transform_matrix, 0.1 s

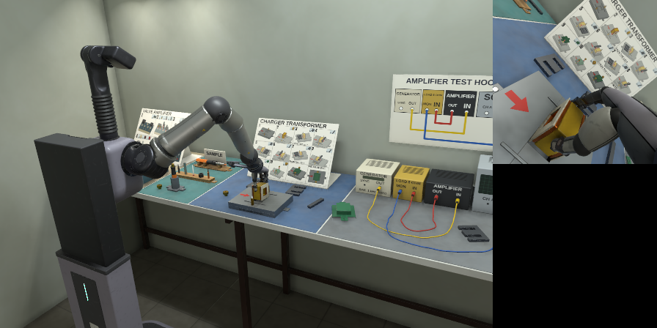R 509 -317 86, 4 5 -100, 100 1 4, 59, tips 12 5 105, 20 79 107, 6 75 106, -9 36 47. Base. Camera -841 -1116 766, 79 50 -35, 51 -85 -6
matrix: -0.012 0.999 0.044 0.509 0.999 0.009 0.053 -0.317 0.053 0.045 -0.998 0.086; gripper: 0.059; thumb: 0.012 0.005 0.105; index: 0.020 0.079 0.107; middle: 0.006 0.075 0.106; ring: -0.009 0.036 0.047
base: 0.000 0.000 0.000

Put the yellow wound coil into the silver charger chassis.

matrix: -0.015 0.996 0.088 0.508 0.995 0.007 0.095 -0.321 0.094 0.089 -0.992 0.085; gripper: 0.044; thumb: 0.015 0.037 0.099; index: 0.019 0.071 0.108; middle: 0.006 0.059 0.103; ring: -0.009 0.037 0.047
